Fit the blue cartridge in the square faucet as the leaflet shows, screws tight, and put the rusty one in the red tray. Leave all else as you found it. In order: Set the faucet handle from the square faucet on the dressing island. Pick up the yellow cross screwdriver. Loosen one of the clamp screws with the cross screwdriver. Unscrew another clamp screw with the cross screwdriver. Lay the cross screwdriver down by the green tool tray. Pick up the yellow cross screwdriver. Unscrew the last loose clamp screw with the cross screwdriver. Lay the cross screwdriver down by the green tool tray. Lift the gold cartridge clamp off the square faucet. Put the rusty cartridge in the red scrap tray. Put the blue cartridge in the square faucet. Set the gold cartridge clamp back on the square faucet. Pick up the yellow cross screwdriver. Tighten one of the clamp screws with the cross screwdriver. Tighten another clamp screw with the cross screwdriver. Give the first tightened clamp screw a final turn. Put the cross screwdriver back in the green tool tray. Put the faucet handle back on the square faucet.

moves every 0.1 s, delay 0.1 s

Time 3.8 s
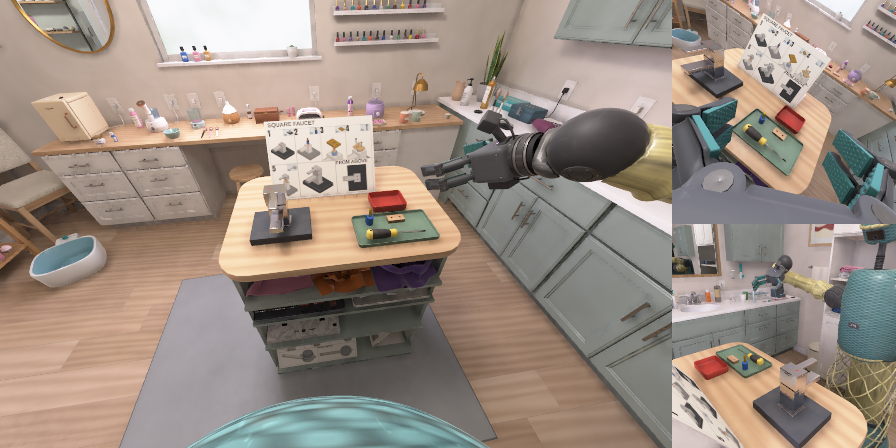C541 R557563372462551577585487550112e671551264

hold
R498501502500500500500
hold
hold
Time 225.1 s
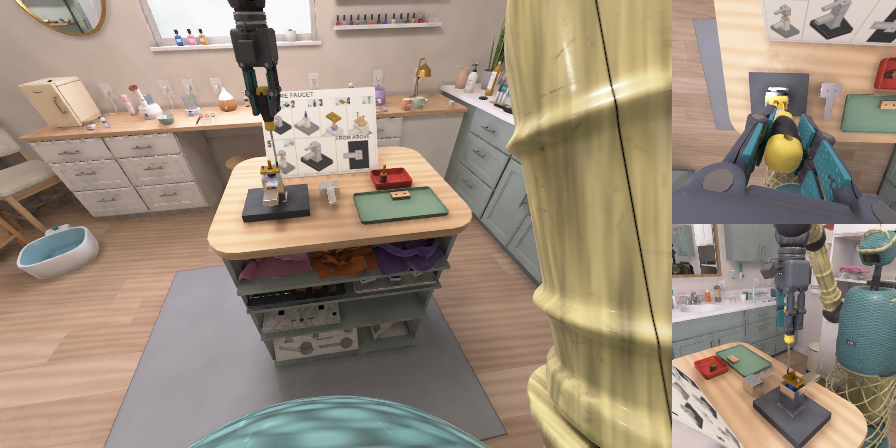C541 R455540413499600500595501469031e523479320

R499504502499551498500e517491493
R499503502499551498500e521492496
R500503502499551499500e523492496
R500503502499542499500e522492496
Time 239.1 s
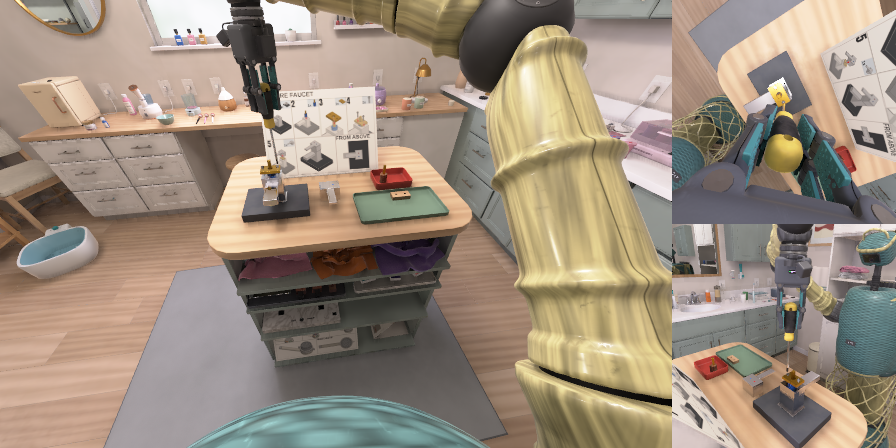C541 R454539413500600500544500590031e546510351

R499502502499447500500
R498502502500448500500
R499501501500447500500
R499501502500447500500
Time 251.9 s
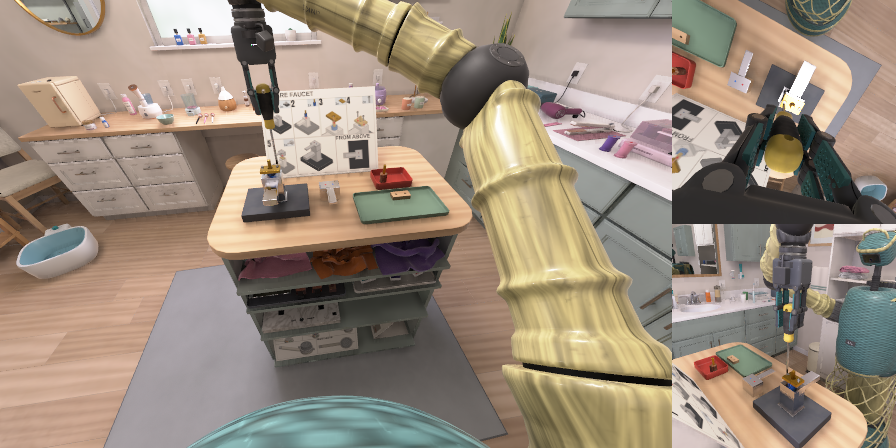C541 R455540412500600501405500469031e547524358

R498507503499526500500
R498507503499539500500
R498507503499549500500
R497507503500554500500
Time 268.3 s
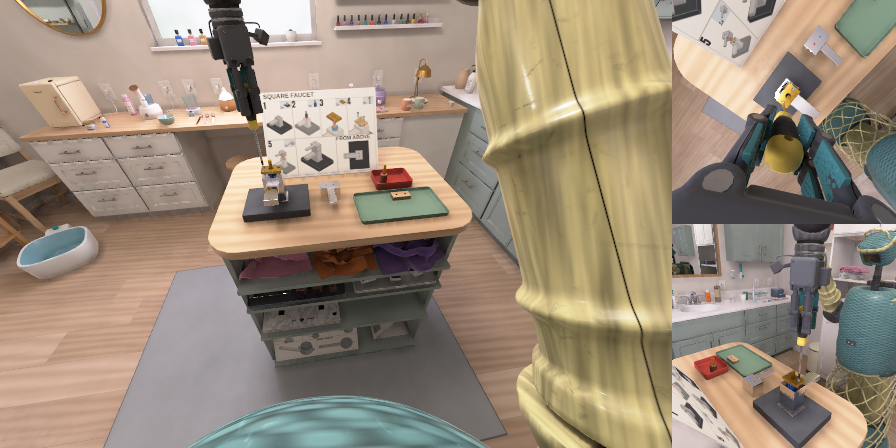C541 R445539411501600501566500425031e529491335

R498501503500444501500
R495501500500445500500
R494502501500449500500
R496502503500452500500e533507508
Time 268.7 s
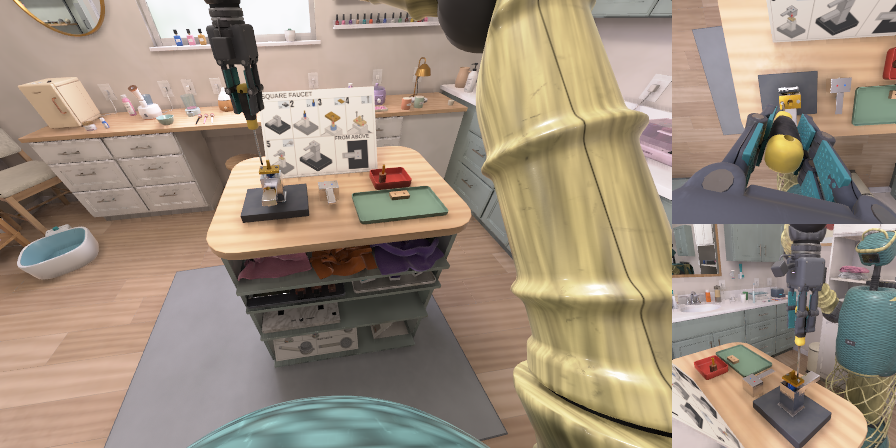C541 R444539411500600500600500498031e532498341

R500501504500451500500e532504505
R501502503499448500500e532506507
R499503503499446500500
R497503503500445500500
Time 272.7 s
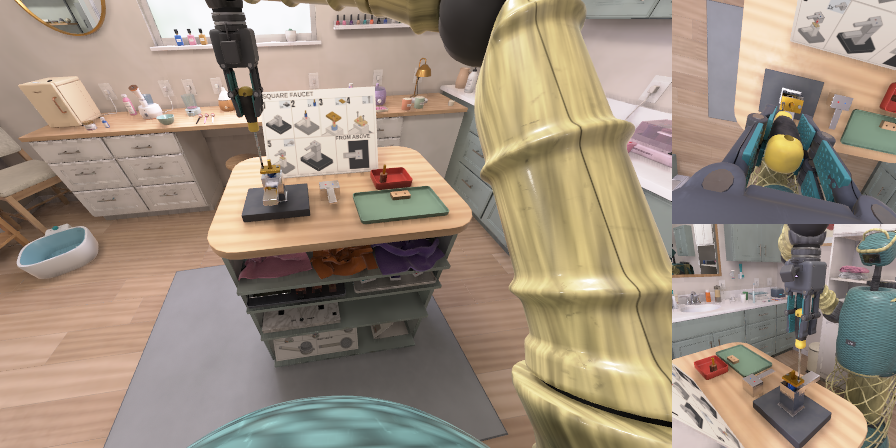C541 R445540412499600500599501486031e534497341

R499505501500556498500
R499505501499556498500
R498505502499557498500
R498505502499547498500
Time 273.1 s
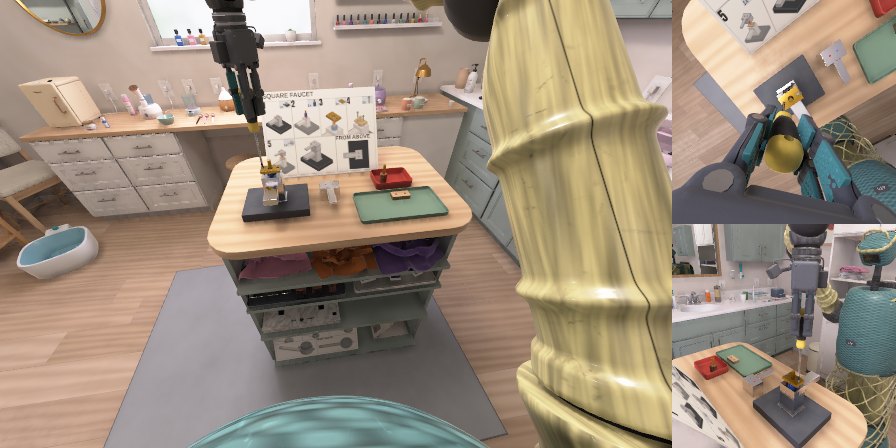C541 R445540411498600500557501418031e530490335

R498505502499525498500
R499505502
hold
hold
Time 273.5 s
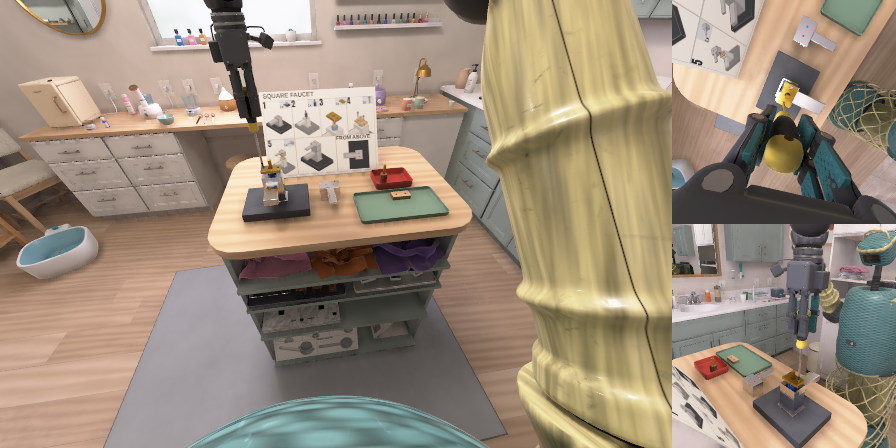C541 R445540411499600501528501404031e528489333

R500500502
R499496502499497499500e529498503
R499495502500478499500e536506512
R499498503500457500500
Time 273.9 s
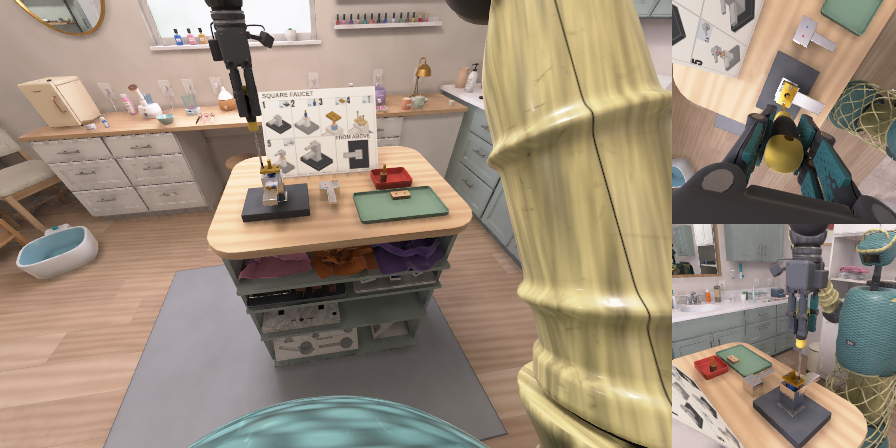C541 R445539411500600500534500406031e530491335

R499502505500446500500
R498503504500445500500
R497502503500449500500
R497501502500453500500e531505507
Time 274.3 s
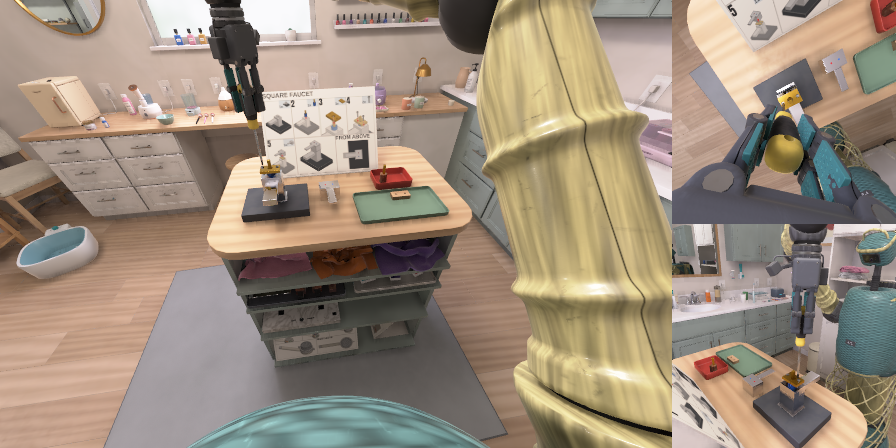C541 R445539411500600500591500457031e533498341

R497501503500451500500
R497502503499447500500
R498502503499446500500e532508509
R499503503500447500500
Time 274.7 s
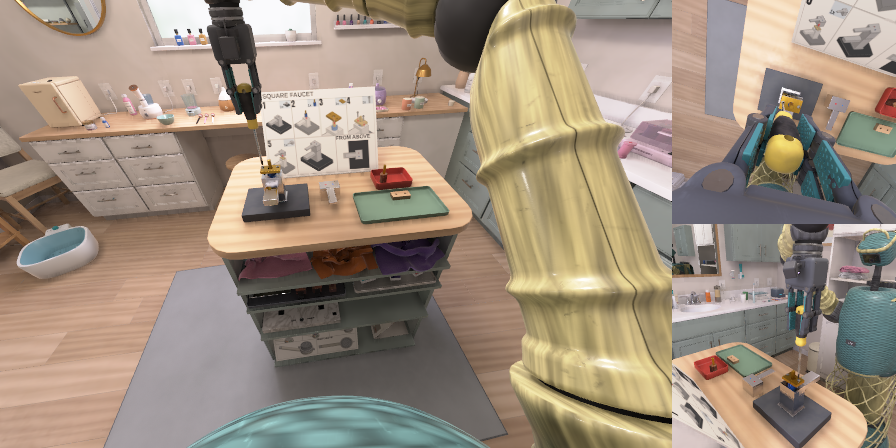C541 R444539412500600500598500521031e534502345

R498501502500447501500
R497502502500447501500
R497502503500447500500
R497502502500447500500
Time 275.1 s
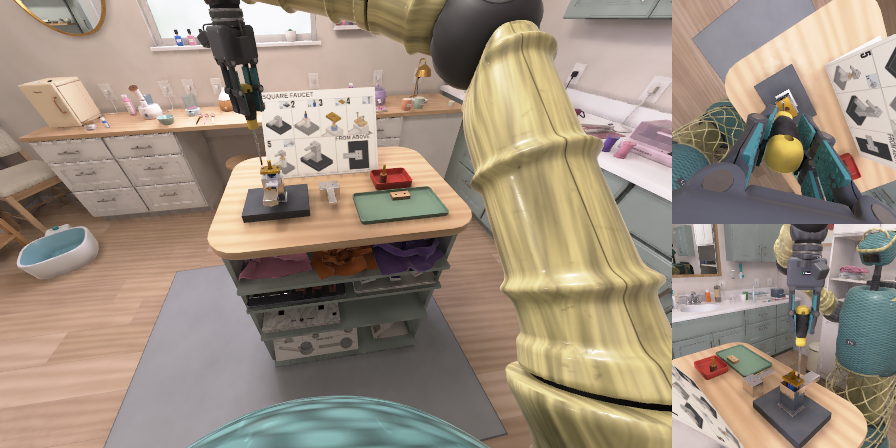C541 R444539412499600500544500590031e536509349

R497501501500447500500
R497502501500447500500
R498502501500446500500
R499502501500447500500
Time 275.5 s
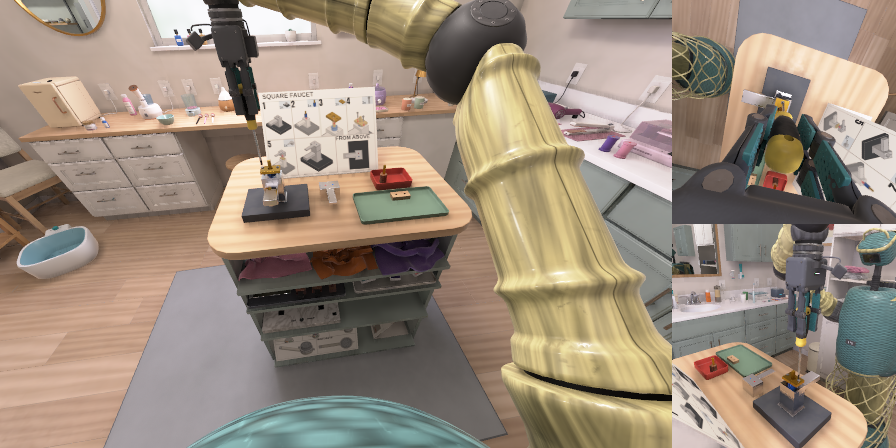C541 R444539411499600500467499594031e536514353

R499502500500448500500
R498502500500447500500
R498502501500447499500
R499502502500448499500
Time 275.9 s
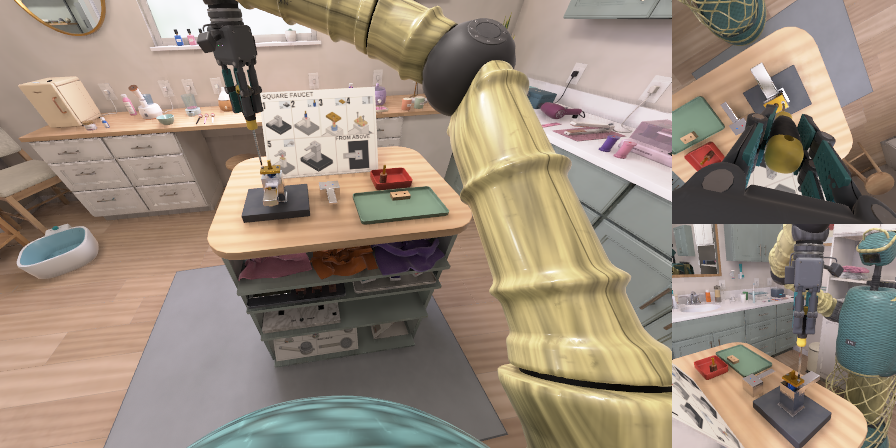C541 R444539411500600500409499542031e537519355

R499502501500449500500
R499502501500456500500e528515508
R500502502500465500500
R499506503499480500500
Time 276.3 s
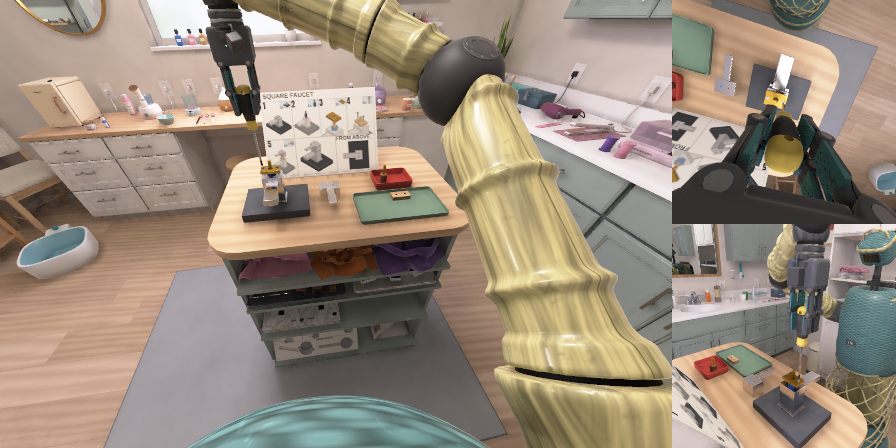C541 R444539410500600500403500474031e537524358

R498509502499494500500
R498508502500510500500
R498505502500524500500
R497505503499539499500
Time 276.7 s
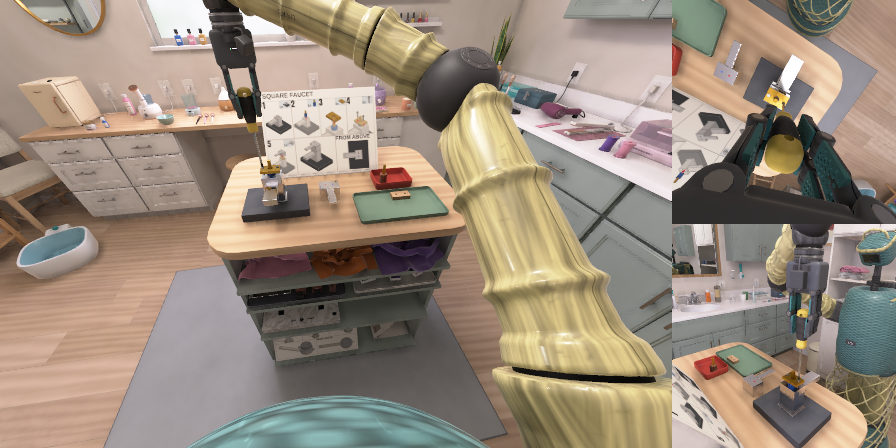C541 R444541410500600500404500473031e538524358

R497505504499549499500
R497505504500552499500
R498505503500553500500
R498505504500554500500
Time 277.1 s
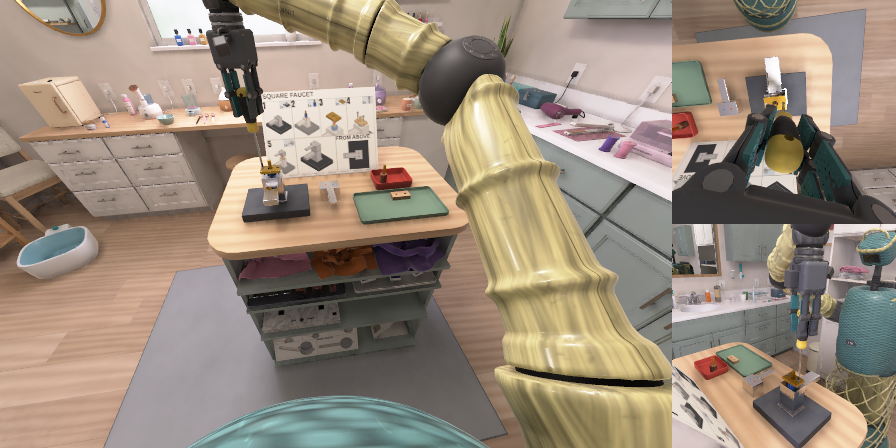C541 R444541411500600500409500542031e537520356

R498505505500554499500
R498505505500554499500
R498505504500554499500
R499505504500554499500
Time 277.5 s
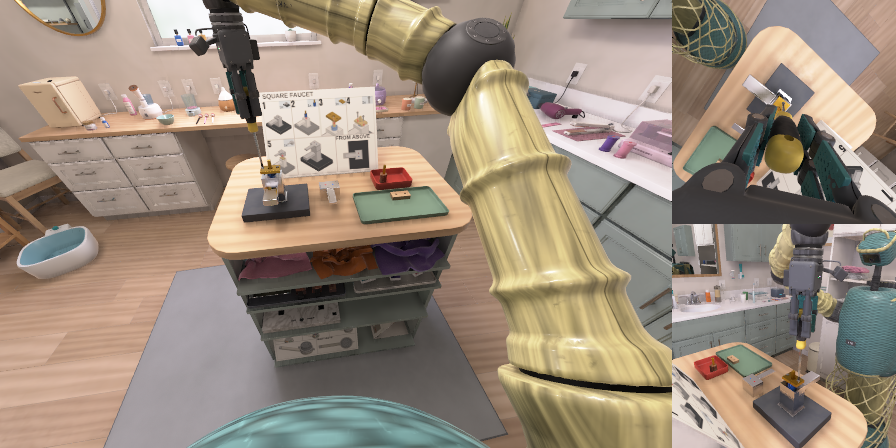C541 R444541411500600500457500590031e537516354

R499505504500554499500
R499505503500554499500
R499505503500555499500
R499504503500554498500
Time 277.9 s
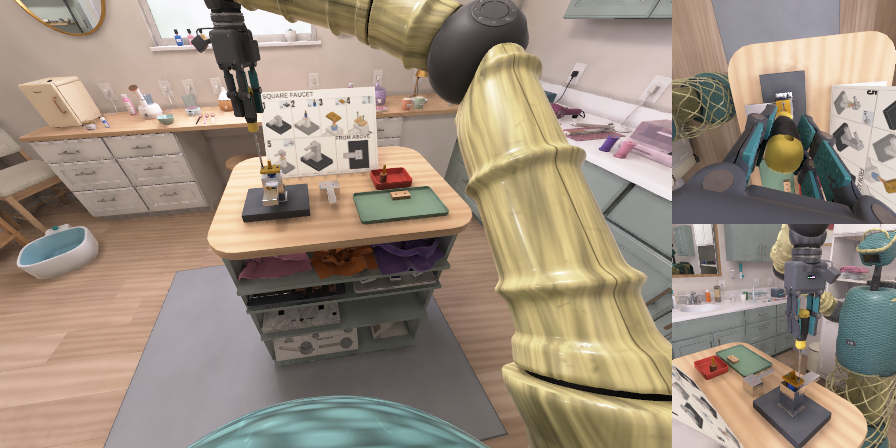C541 R444541412499600499534501594031e537511351

R499504503500554498500e526486492
R499504502500554498500
R500504502500554499500
R500504502500554499500
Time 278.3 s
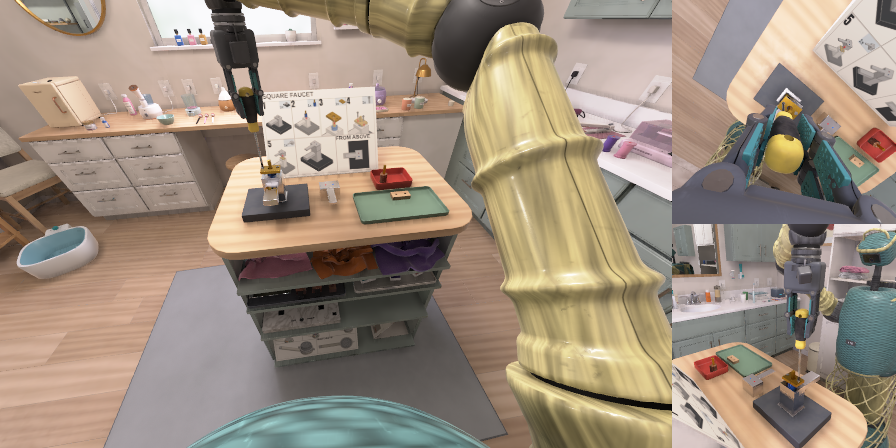C541 R444541412499600500595501532031e536505347

R499504501500555498500
R499504501499555498500
R499504501499556498500
R499504501499556498500
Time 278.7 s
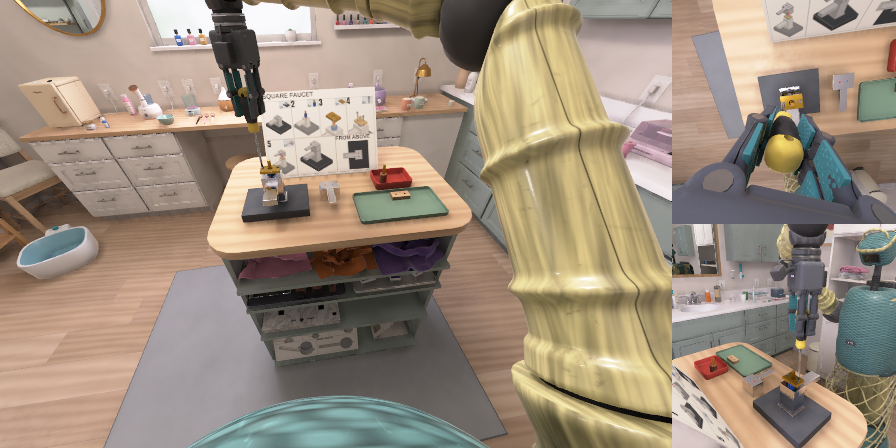C541 R445541411499600500588501452031e535498342

R499504501499556498500
R499504501499550498500
R499504502499530498500
R499504502499510498500
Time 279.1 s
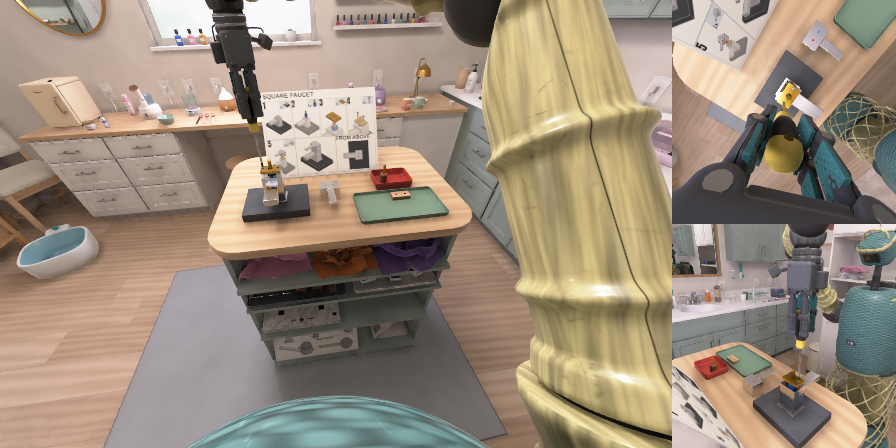C541 R445541411499600501531501405031e532493337

R499504502499502499500
hold
hold
R499500503
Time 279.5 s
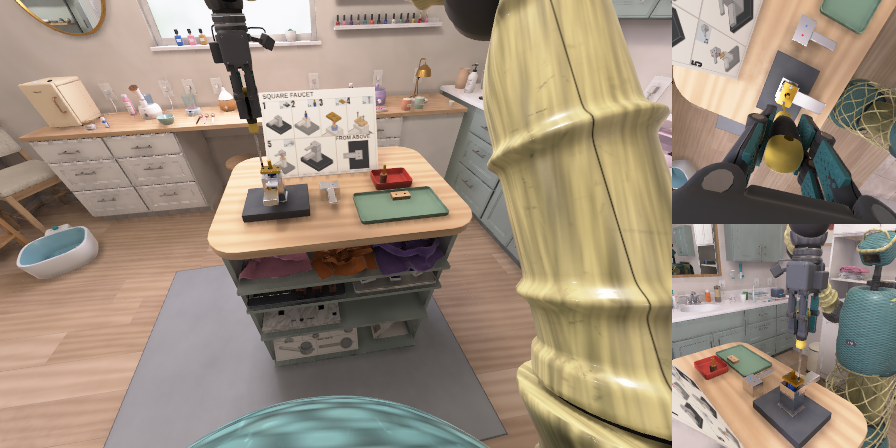C541 R445541411499600501527501404031e532493337

R499496502499495498500
R499495502500476499500
R498498503500456500500
R498501504500446500500
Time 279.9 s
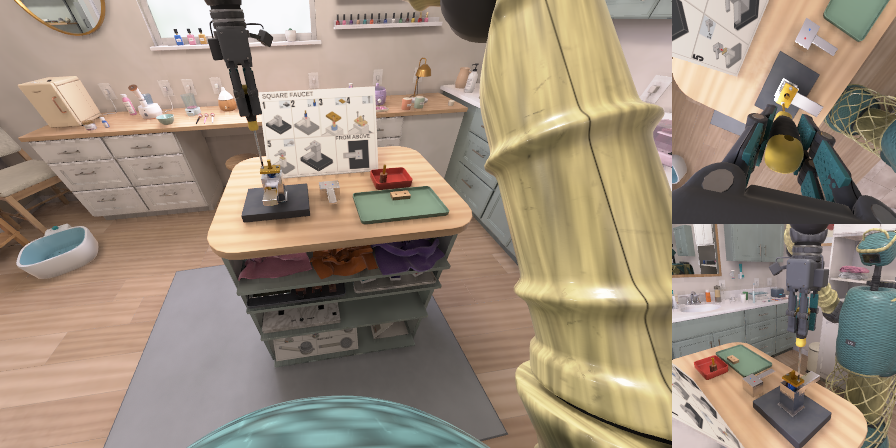C541 R445539411500600500549500413031e532495339

R499502505500444500500
R499502504500444500500
R498501503500445500500
R497502503500446500500
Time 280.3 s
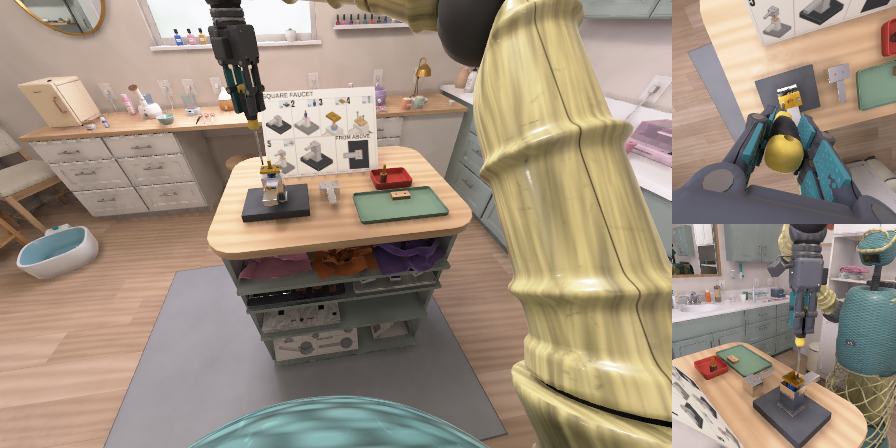C541 R445539412500600500598500478031e534502345

R497502503500447500500
R497502502500447500500
R497502502499447500500
R497502503499447500500
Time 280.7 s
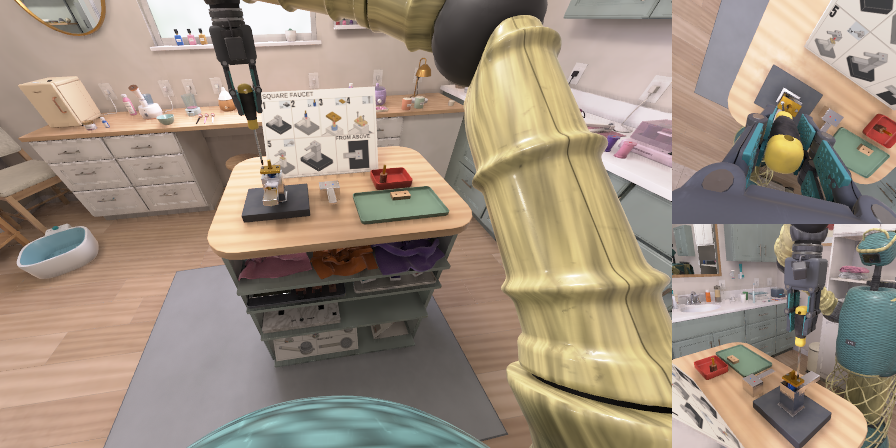C541 R444539412500600501584500554031e536508349

R497502503500447500500
R498502502500447500500
R498502501500446500500
R497502501499447500500
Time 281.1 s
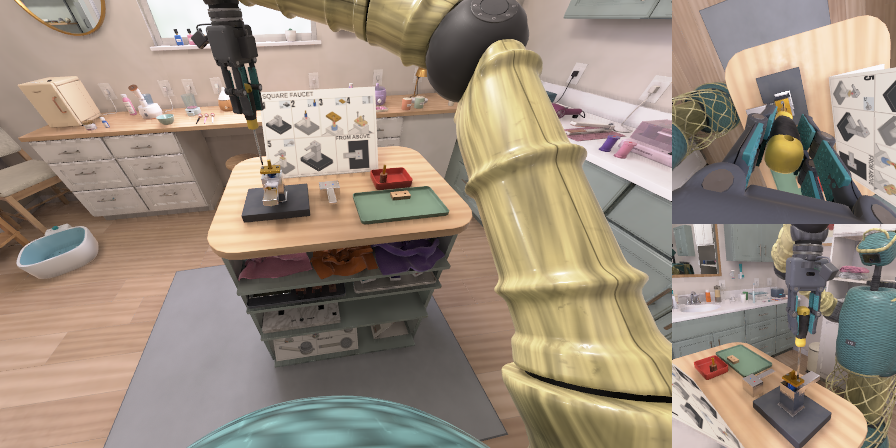C541 R444539412500600500519500598031e536513352

R497502501499448500500
R498502501500447500500
R498501500500447500500
R498502500500447500500
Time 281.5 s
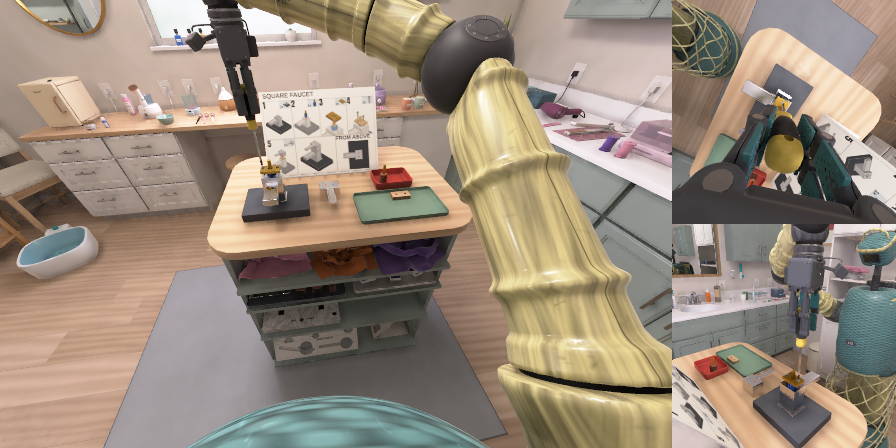C541 R444539411500600500453500588031e536517354

R498502501500447500500
R499502501500447500500
R500502501500446500500
R500502501500450500500
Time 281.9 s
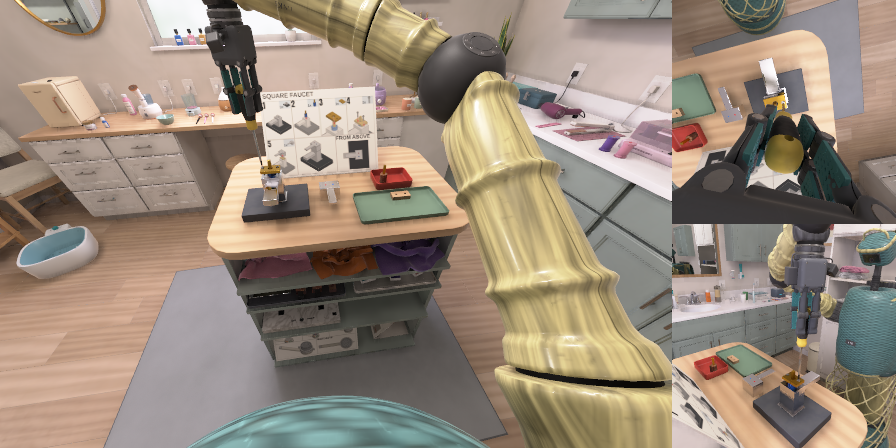C541 R444539411500600501402500517031e537522357

R499502502499459500500e527501502
R499503502499470500500
R498506502500485500500
R498510502500499499500
